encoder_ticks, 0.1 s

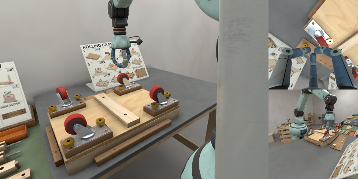R joints 9 33 82 1 57 -114, 554 -93 173, 0 -1 -100, -24 97 -1, 9, tips 0 -16 141, 10 5 139, -9 6 139. Torso joints 277. Base. Camera -81 286 352, 76 -53 -39, -59 -81 -5
2154,2429,2977,2061,2696,753,9,0,-16,141,10,5,139,-9,6,139,277,0,0,2048

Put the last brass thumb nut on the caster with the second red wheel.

2145,2527,2826,2059,2753,759,42,0,-29,146,25,15,147,-25,14,147,277,0,0,2048
